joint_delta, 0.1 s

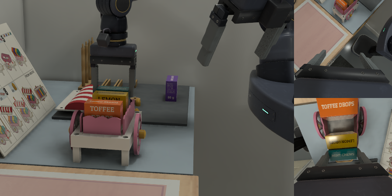R joints -17 56 3 76 -26 58 -44, 547 -38 133, 0 0 -100, 98 -19 0, 82. L joints 37 2 -3 97 12 74 -107, 356 404 314, 22 -41 -88, -88 -47 0, 110. Torso joints 565. Base. Camera 546 1111 444, -7 -96 -28, -100 7 2

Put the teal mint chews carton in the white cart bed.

R501503499501499495501490 B500500500
